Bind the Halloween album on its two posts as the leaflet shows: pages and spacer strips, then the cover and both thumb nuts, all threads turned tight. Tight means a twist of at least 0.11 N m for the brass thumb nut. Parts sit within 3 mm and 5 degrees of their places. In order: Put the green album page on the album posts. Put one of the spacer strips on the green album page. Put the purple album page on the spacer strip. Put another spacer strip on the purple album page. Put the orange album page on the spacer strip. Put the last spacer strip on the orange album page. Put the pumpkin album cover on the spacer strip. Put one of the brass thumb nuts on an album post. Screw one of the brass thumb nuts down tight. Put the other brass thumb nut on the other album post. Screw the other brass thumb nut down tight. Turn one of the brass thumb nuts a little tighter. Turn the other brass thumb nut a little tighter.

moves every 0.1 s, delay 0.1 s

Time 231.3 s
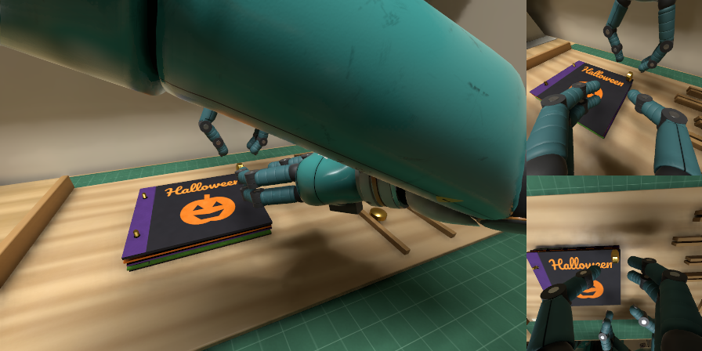C530 R490534344500600500595500532038t500472645i512527647m488527647e554457311 L501537318434537566571501571038t500528646i512473647m488473647e472484269 E481530

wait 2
R500509501500500499500
R499517502
R499518502
R500514502
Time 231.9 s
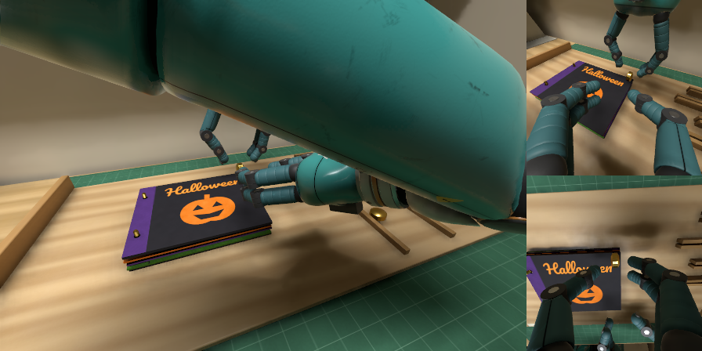C530 R490540345501600500595499532038t500472645i512527647m488527647e552460312 L501537319434537566571501571038t500528646i512473647m488473647e472484270 E481530

R500512500
R500510500
R499508500
R500507500
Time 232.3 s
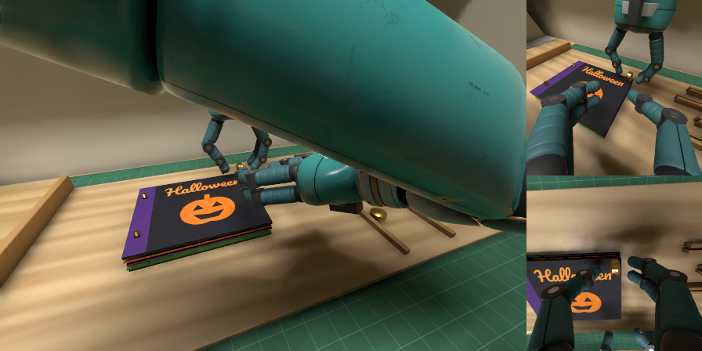C530 R490544345501600500595499532038t500472645i512527647m488527647e551463312 L501537318434537566571501571038t500528646i512473647m488473647e472484270 E481530

R500505500
hold
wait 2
Rt500504500i500495500m500495500
hold
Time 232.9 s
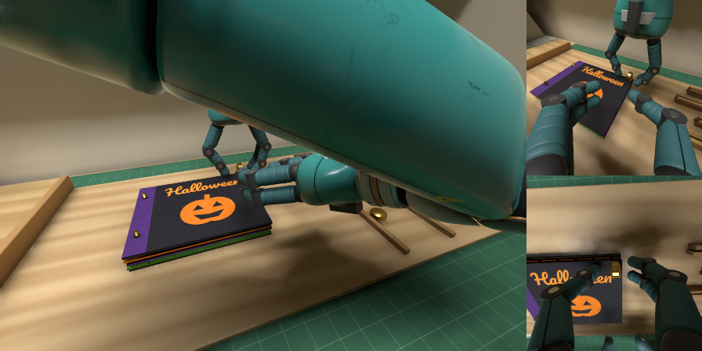C530 R490546345501600500595499532037t500472645i512527647m488526647e551464312 L501537318434537566571501571038t500528646i512473647m488473647e472484270 E481530

Rt500504500i500495500m500495500
Rt500504500i500495500m500495500
Rt500504500i500495500m500495500
Rt500504500i500495500m500495500
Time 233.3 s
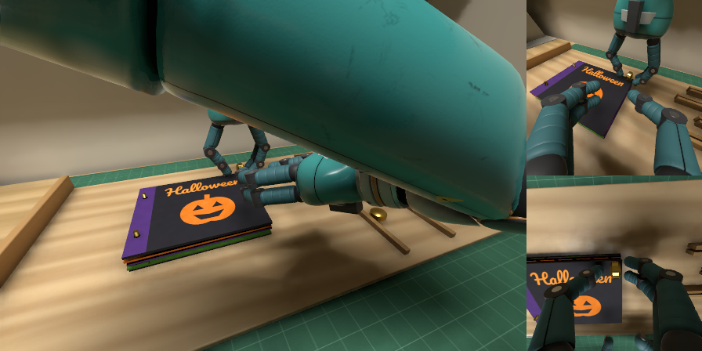C530 R490546345501600500595499532026t500477645i512520647m488520647e551464312 L501537318434537566571501571038t500528646i512473647m488473647e472484269 E481530

Rt500504500i500495500m500495500
Rt500504500i500495500m500495500
Rt500504500i500495500m500495500
Rt500504500i500495500m500494500
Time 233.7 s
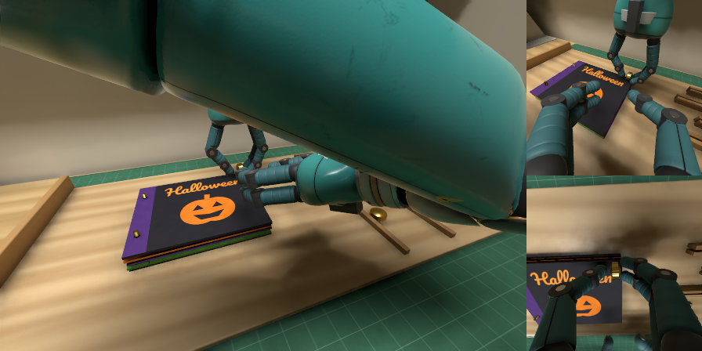C530 R490546345501600500595499532015t500482645i512515647m488515647e551464312 L501537318434537566571501571038t500528646i512473647m488473647e472484269 E481530

Rt500504500i500495500m500494500
Rt500499500i500499500m500499500
Rt500504498i500497498m500497498
Rt500508497i500494497m500494497
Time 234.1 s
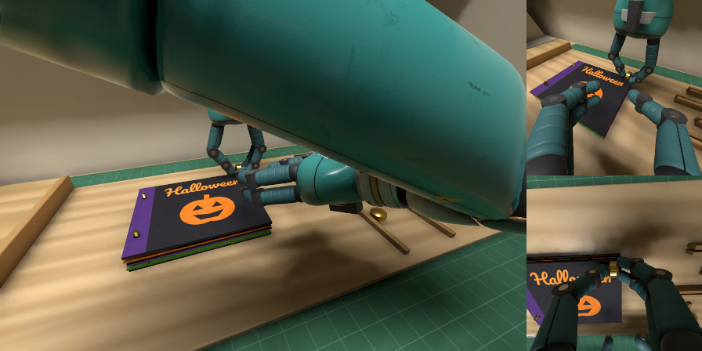C530 R490546345501600500595499532011t500484645i512512647m488512647e551464312 L501537318434537566571501571038t500528646i512473647m488473647e472484270 E481530

R500500500t500511495i500492496m500492496
Ri500493497
R500497500t500510496m500492497
R500492500
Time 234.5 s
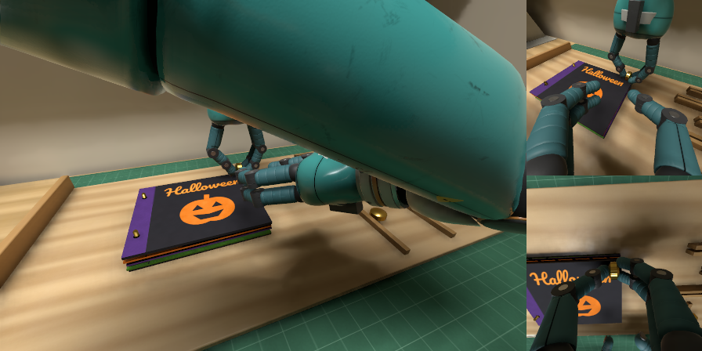C530 R490545345501600500595499532009t500485644i512511646m488511646e551463312 L501537318434537566571501571038t500528646i512473647m488473647e472484269 E481530

R504490500
R512491500499499501500
R520494500e519490501
R525497500500500500500
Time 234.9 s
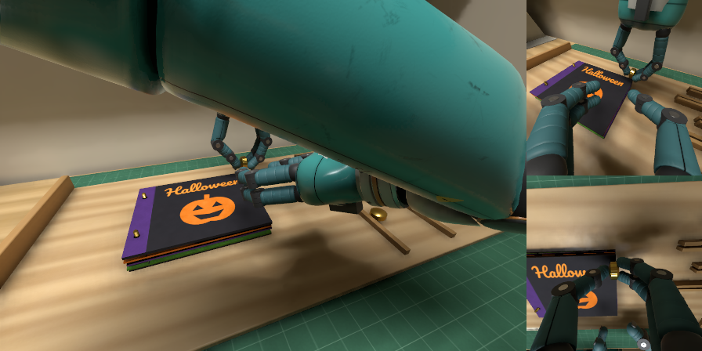C530 R495542345500600500594500533009t500485645i512511646m488511646e557460312 L501537319434537566571501571038t500528646i512473647m488473647e472484269 E481530

R527498500
R528500500
R524503501
R515509500
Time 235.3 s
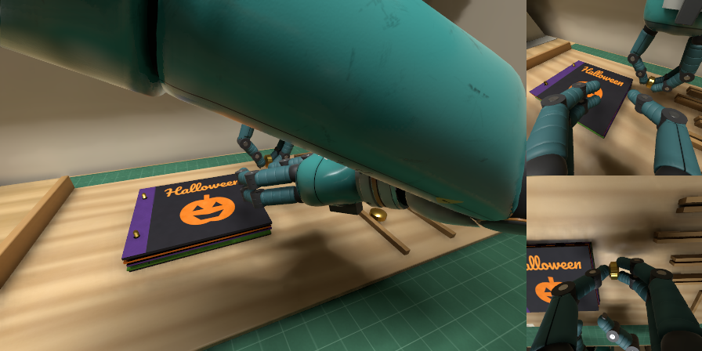C530 R506542345500600500594500533009t500485645i512511646m488511646e567458312 L501537318434537566571501571038t500528646i512473647m488473647e472484269 E481530

R508514500
R503517500
R500515500500501500500
R500513499
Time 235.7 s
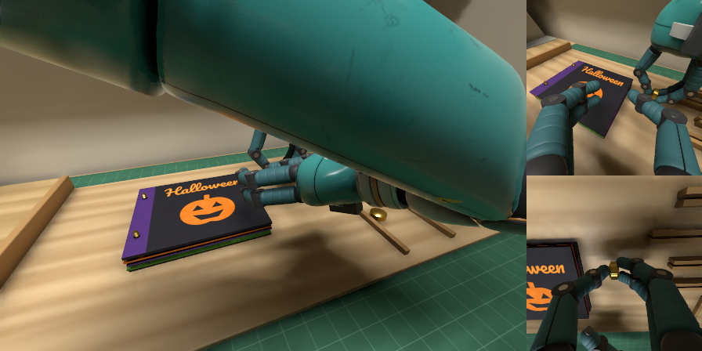C530 R508549345500600500595500532009t500485645i512511646m488511646e568462312 L501537318434537566571501571038t500528646i512473647m488473647e472485269 E481530

R500510500500500500500
R500508500
R500504500
R500502500
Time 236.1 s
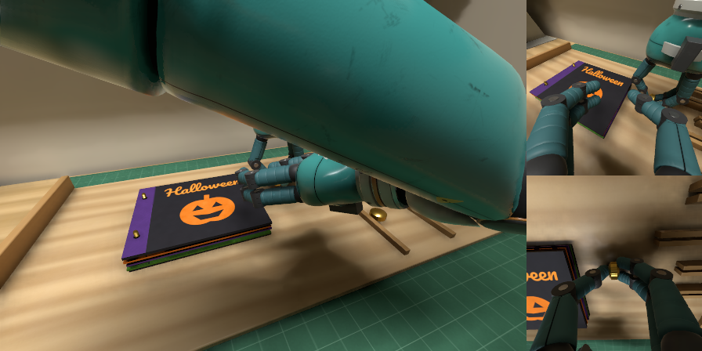C530 R508552345500600500595500532009t500485645i512511646m488511646e567464312 L501537318434537566571501571038t500528646i512473647m488473647e472484269 E481530

hold
R500500500
hold
Rt500505499i500496499m500496499
Rt500500501i500499500m500499500
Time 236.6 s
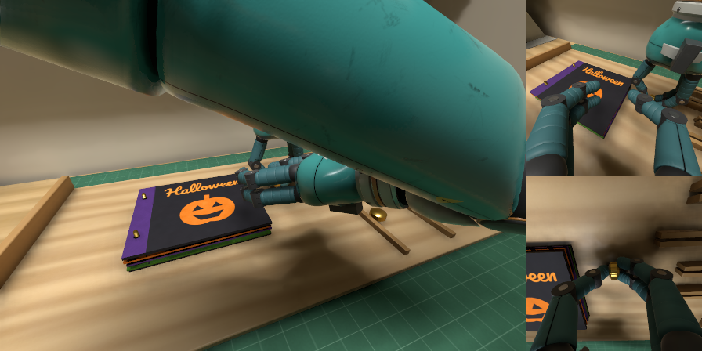C530 R508552345500600500595500532009t500485645i512511646m488511647e567464312 L501537318434537566571501571038t500528646i512473647m488473647e472484269 E481530

Rt500499500i500502500m500501500
Rt500498499i500503499m500503499
Rt500497499i500504500m500504500
Rt500492500i500510500m500511500
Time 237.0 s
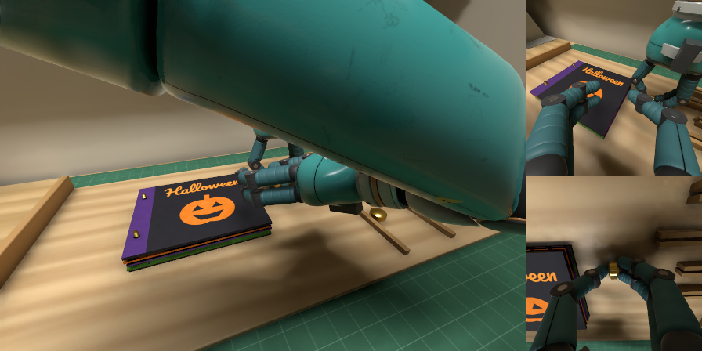C530 R508552345500600500595500532014t500482645i512514646m488514646e567464312 L501537318434537566571501571038t500528646i512473647m488473647e472484269 E481530

Rt500484500i500517500m500517500
Rt500488501
Ri500509500
hold
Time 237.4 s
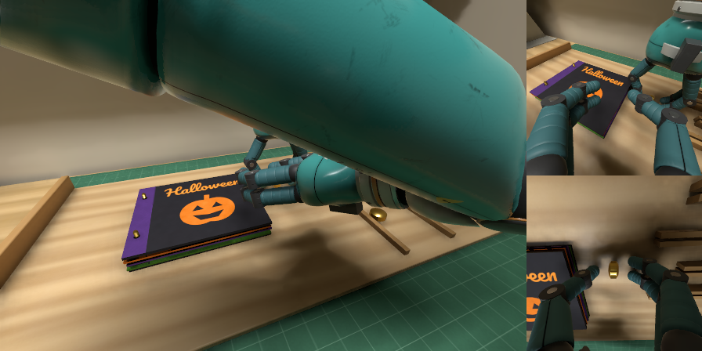C530 R508552345500600500595500532044t500469646i512529646m488529646e567464312 L501537318434537566571501571038t500528646i512473647m488473647e472484269 E481530

Rt500499500
hold
R501499500
R502497501
R503495501
R504495501
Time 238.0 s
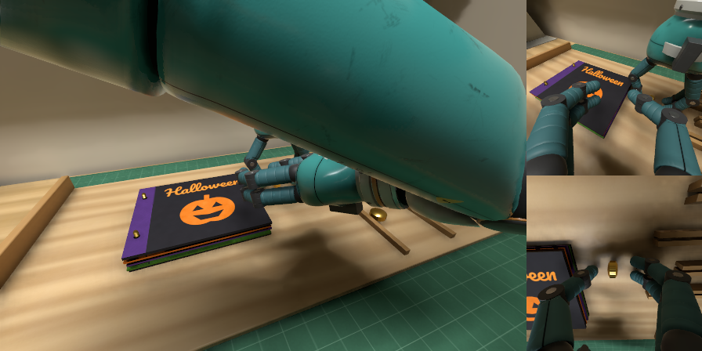C530 R509551345500600500595500532045t500468646i512530646m488531646e568463312 L501537318434537566571501571038t500528646i512473647m488473647e472484269 E481530

R504496502
R504498502
R505499502
R506500502
